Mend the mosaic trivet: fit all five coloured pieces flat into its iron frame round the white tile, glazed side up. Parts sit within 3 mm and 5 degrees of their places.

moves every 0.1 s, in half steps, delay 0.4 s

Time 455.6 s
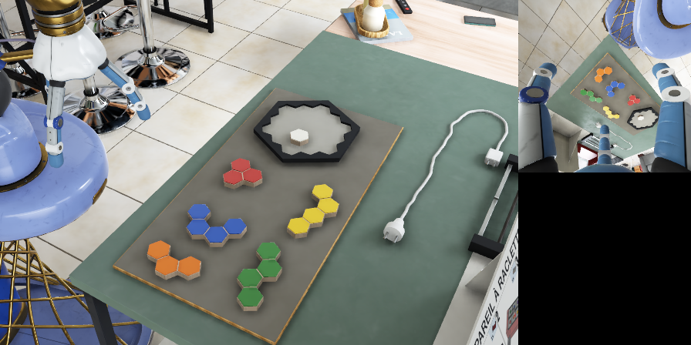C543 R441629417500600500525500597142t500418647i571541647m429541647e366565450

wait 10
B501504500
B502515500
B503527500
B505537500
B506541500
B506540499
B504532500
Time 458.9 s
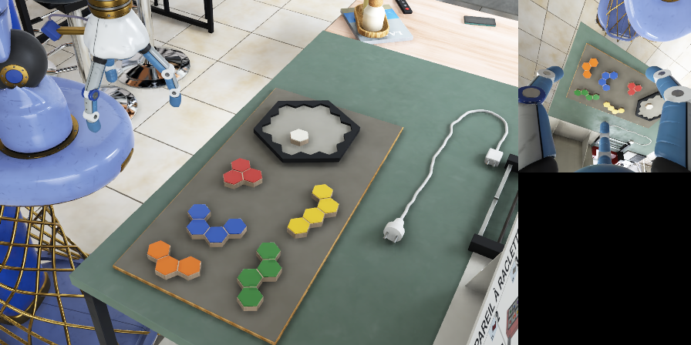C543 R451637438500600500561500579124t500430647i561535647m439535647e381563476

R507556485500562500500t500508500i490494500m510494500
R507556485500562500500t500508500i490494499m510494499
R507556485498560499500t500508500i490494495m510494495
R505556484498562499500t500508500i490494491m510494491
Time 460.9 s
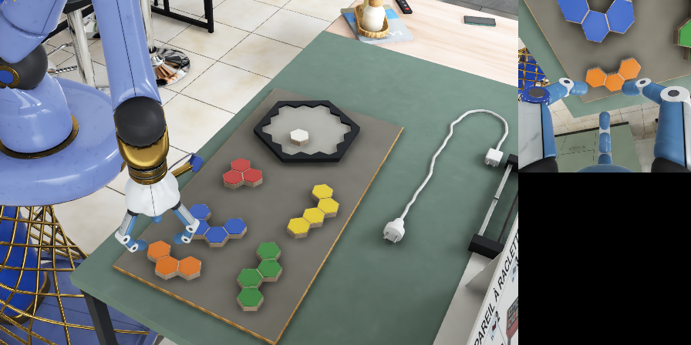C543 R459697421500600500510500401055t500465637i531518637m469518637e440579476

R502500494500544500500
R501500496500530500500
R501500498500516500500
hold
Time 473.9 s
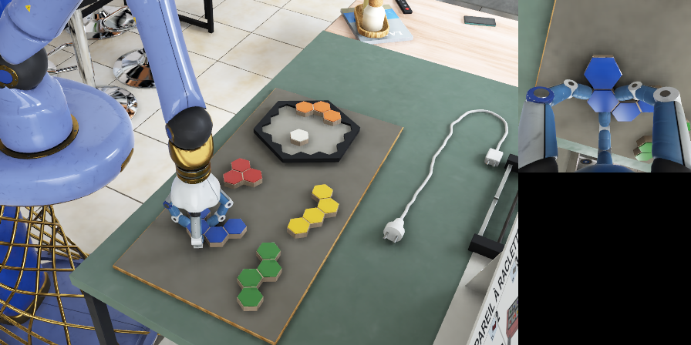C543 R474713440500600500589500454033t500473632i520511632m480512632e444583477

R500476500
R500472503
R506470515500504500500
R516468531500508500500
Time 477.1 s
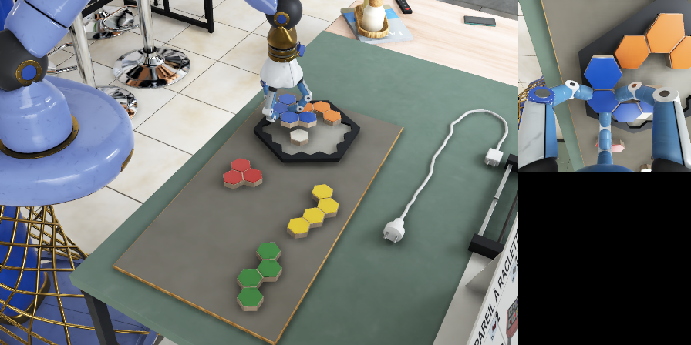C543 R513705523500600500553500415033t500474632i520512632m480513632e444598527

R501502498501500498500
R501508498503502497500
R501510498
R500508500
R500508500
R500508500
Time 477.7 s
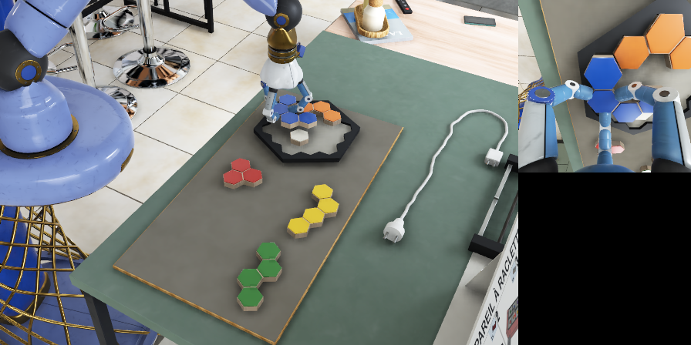C543 R513706523501600501553500415033t500474632i520512632m480513632e445598527

R500508500
R500508500
R500506500
R500502500
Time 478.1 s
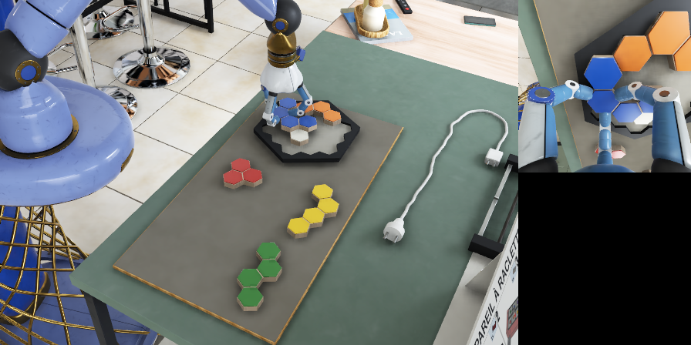C543 R513708523501600501552500415033t500474632i520512632m480513632e446599527

R498500499
hold
R500500500
Rt500519487i476487481m523486482
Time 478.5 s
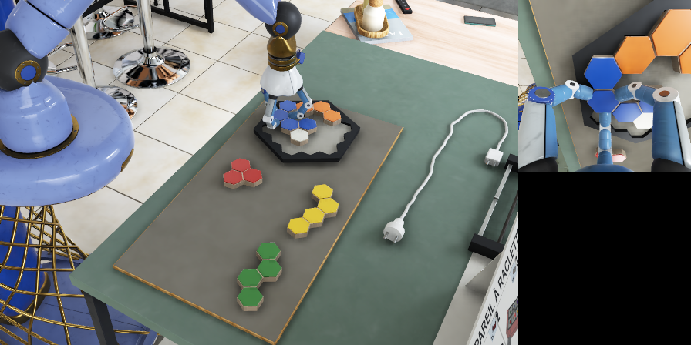C543 R513710523501600501553500415033t500474632i520512632m480513632e446600527

Rt500515491i480490487m519488488
R500502500t500505498i493496497m507496497
Rt500499500i500499500m500499500
R500498500t500498500i501500500m499500500
R500492500t500497500i501500499m499501499
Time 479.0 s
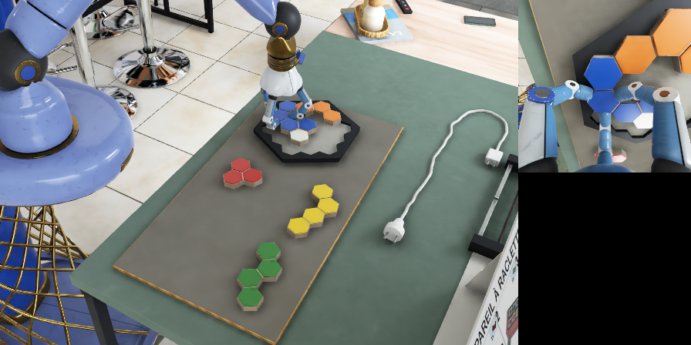C543 R513710523501600501552500415033t500474632i520512632m480513632e446600527

R500476500t500498500i502501499m499501499
R498462496500498500500t500495500i506503499m495503499e486484499
R491464485502492501500t500493506i511506507m490505507e485478493
R484476469500484500500t500490510i511506510m489506510
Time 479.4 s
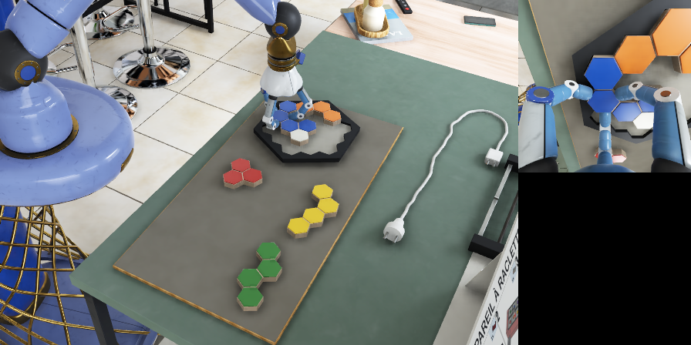C543 R513710523501600501552500415037t500472632i522513633m478513633e446599527

R477490448499476502500t500493508
R470502432499472502500t500495505m496502504
R465504420499470502500t500499501
R459502410499470502500t500501500
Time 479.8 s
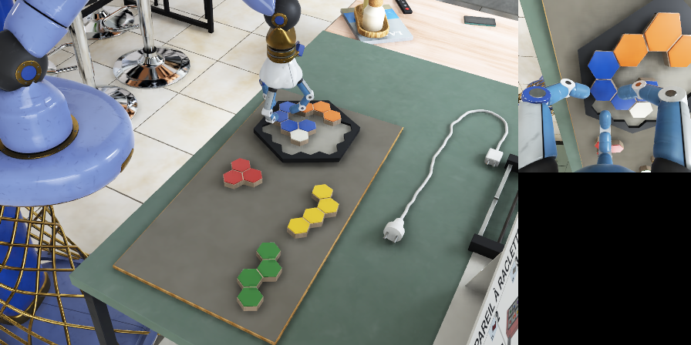C543 R512703521501600502556501417051t500466635i529517636m472517635e443594525

R456500408500470500500
R459500410498470499500t500500499
R465498420497470500500t500499500
R468498428499470502500
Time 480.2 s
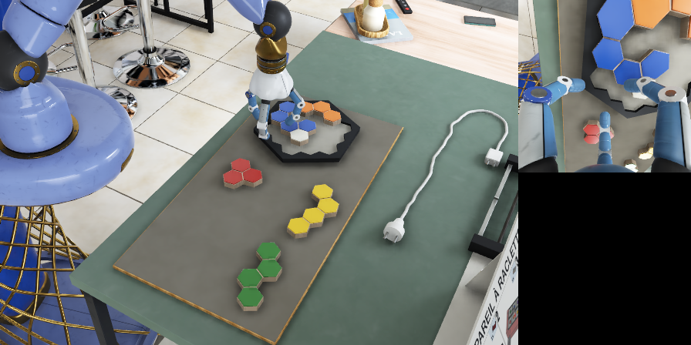C543 R505703505500600501573500431063t500460643i534520642m466520642e443588515

R474500446499474502500
R481500459499478502500
R490500477499486502500
R494500488497492500500
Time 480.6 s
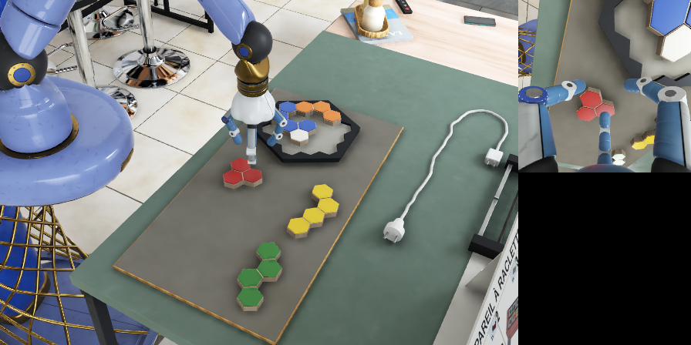C543 R497703487501600501586500450063t500461642i534520642m466520642e441582504

R497500495
R498500499500500500500e501502506
hold
R500500500
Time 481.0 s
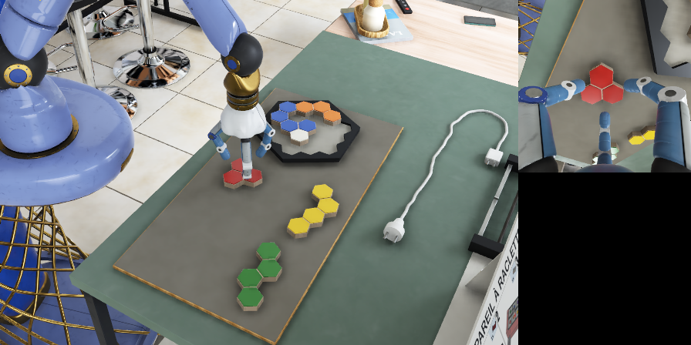C543 R494703479500600500593500462063t500460642i534520642m466520642e441581500

hold
hold
hold
R500520500t500504496i496498494m504497494
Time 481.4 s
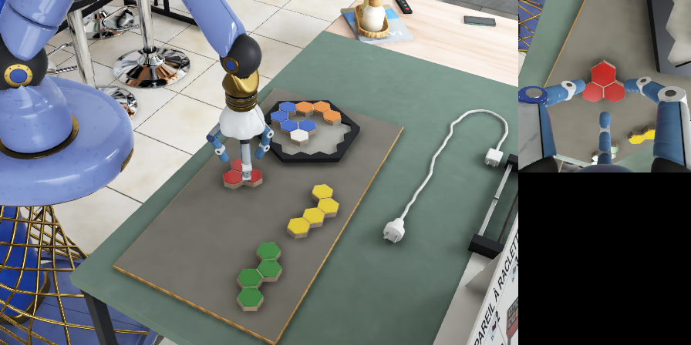C543 R493703478500600500593500463063t500460642i534520642m466520642e441581501

R500540500500498500500t500505493
R501542498t500505494i496498494m504497494
R500530497i496498495m504498495
R500518500i496498496m504498497
R500510500t500501499i496498498m504498498
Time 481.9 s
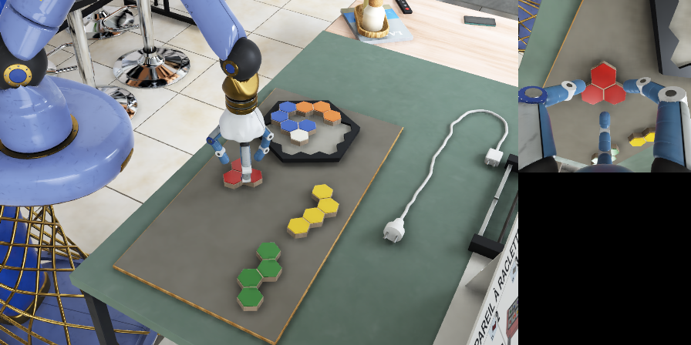C543 R493707478500600500593500464056t500464638i531518638m469518637e444583500

Rt500499503i497498499m504498499
Rt500496505i500499500m505497500
Rt500507499i490494495m510494495
Rt500517492i480489487m519489487
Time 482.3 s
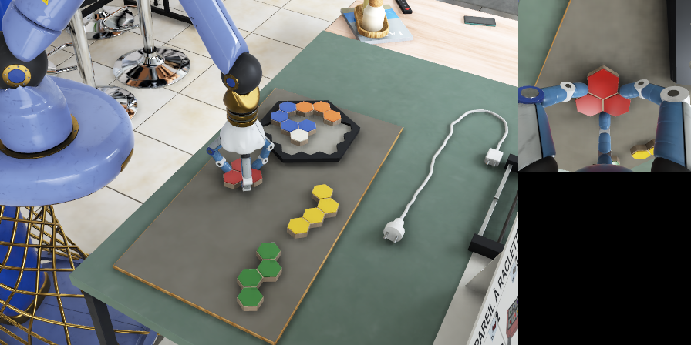C543 R493712478500600500593500464048t500466635i527516633m473515633e447586500

R500502500t500525486i473486480m525486480
Rt500522489
Rt500520490
hold
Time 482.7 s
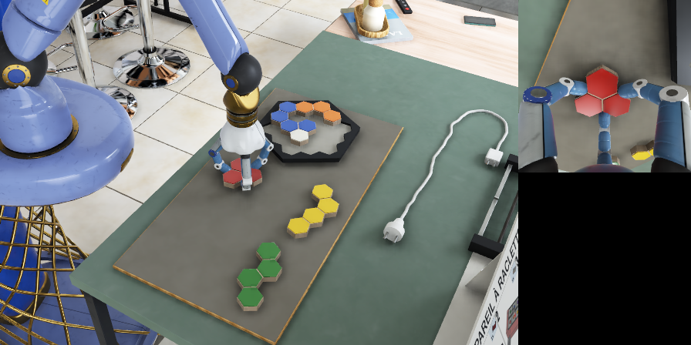C543 R493712478500600500593500464044t500467637i526513632m475513633e447586500

R500492500t500515493i477491486m522489485
R500484500t500512495i479493489m519491488
R500476500
R502472501i479493488
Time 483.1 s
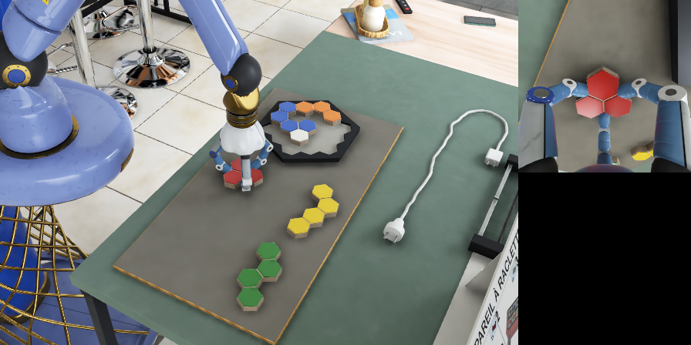C543 R493712478500600500593500464043t500469636i526512632m475513632e447586500

R515470507500490500500t500514494i478493487m521491487
R532468518500476500500t500516492i475491484m523490484
R553474530500466500500t500518491i473490482m525488482
R571482539500460500500t500519490i472489481m526488480
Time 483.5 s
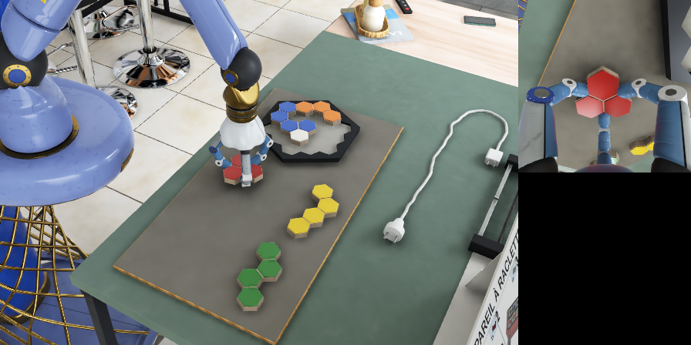C543 R494708478500600500593500464043t500469636i526513632m475513632e444584500

R584490545500456500500i472490481
R591496550500454500500
R594498553500454500500e544552515
R594498553500456497500e546558514
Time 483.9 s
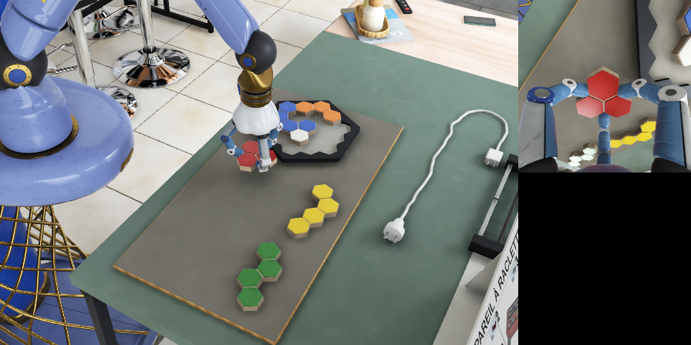C543 R504702485500600500599500487043t500469636i526513632m475513632e446585501

R585500548501456498500e542556506
R572500538501456498500
R557502531501460498500
R542504524500468497500
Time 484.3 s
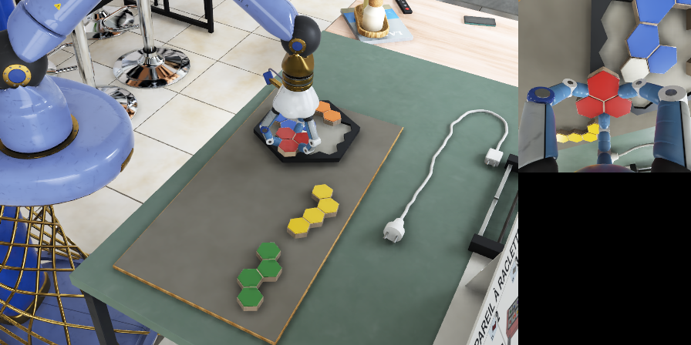C543 R524702496499600499598501521043t500470636i526513632m475514632e455597504

R527506514500478497500t500518491i471490480m527488480
R515508507501488498500
R506508502
R502506501501498498500
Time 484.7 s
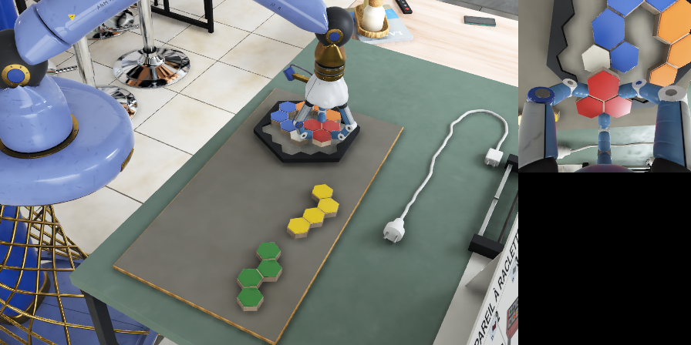C543 R537702503499600499587501549043t500470636i526513632m475514632e462607504

R500504500
Rt500517492i471491481m527489481
hold
hold
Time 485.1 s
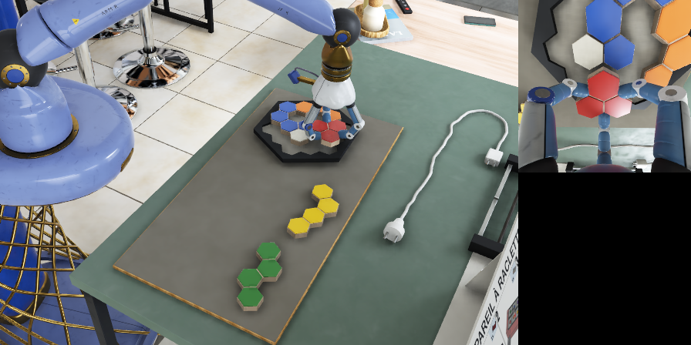C543 R539704505499600500584501554043t500470636i526513632m475514632e464610504

hold
R498502499501504498500
R496506499501506496500
R497510500
R500508500t500516492i471491480m527488480
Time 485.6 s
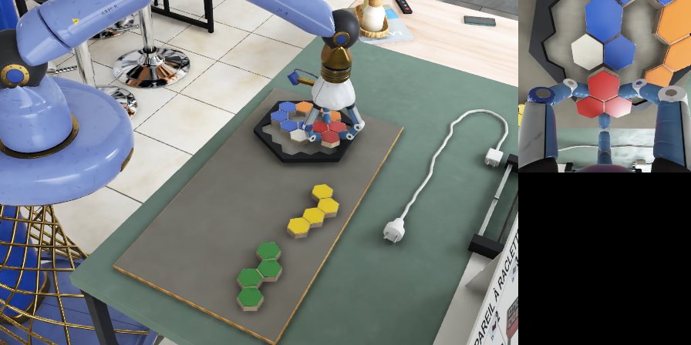C543 R539705505500600500584500554043t500470636i526514632m475514633e464610504

R500510500
R500510500
R500510500
R500508500
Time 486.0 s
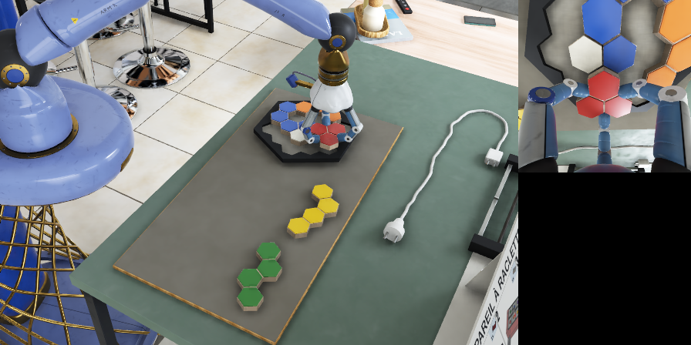C543 R539707504502600500586498551043t500470636i526514632m475514633e464609504

R498506499t500515493i470492480m527489480
R498506499
hold
hold
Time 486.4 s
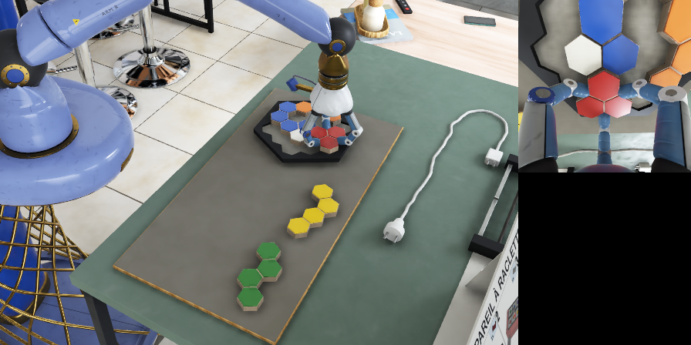C543 R539709505502600500586498552043t500470636i526514632m475514632e464610504

R500500500t500510497i478490486m522490486
Rt500504499i491497497m509497497
R500498500t500499500i500500501m500500501
R500492500t500499499i501501500m499501500
R500476500t500498499i502501500m498501500
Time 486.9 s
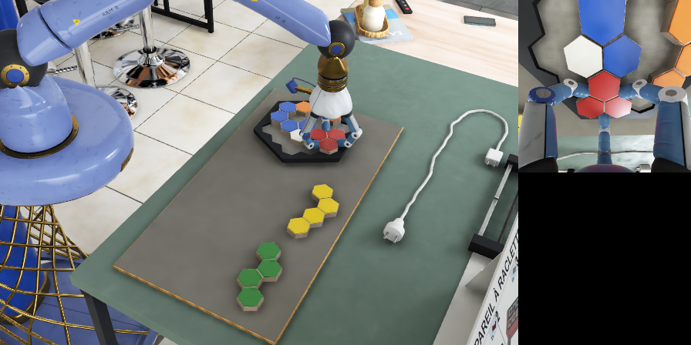C543 R539710504502600500586498552043t500471636i526514632m475514632e464611504

R500462497500502500500t500498499i502501500m498501499
R498464483500510500500t500496501i505503505m495503504
R498474465500520500500t500495502i504503505m495503505
R495490442502532501500t500497501
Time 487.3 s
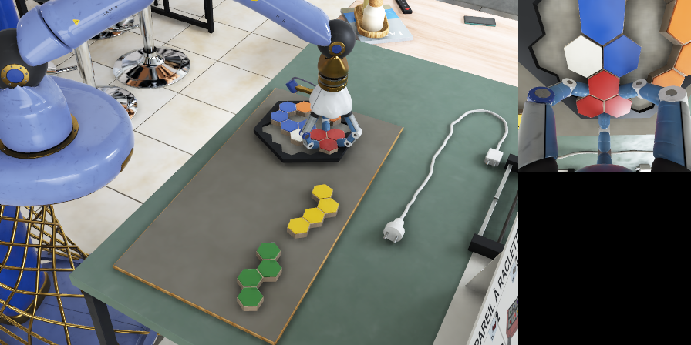C543 R539709504502600500586498552046t500468637i527514633m474515633e464610504

R495502427500538503500t500499500
R495506411499540502500
R496502404500540500500
R494498400500540500500
